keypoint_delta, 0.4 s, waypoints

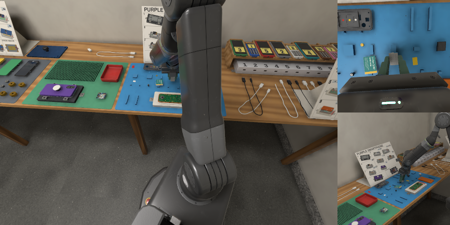R 22 561 643, 2 95 32, 100 -2 -1, 23. Base. Camera 597, 0 81 58, 100 0 0

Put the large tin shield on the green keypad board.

R488479442505509460486510458
